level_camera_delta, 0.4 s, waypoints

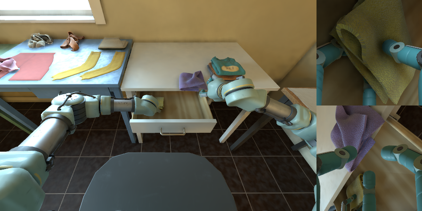R 243 409 466, 0 61 79, 0 79 -61, 36, tips 0 -26 146, 22 13 147, -22 13 147. L -41 595 510, 1 77 64, 1 -64 77, 37, tips 0 27 147, 22 -13 147, -23 -13 147. Base. Head 0 49. Camera 1293, 0 75 66, 100 0 0

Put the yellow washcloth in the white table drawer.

R500500500500500500501i500500500m500500500 L501498500500500500519t500505500i507496500m488492500 B500500500 E499500
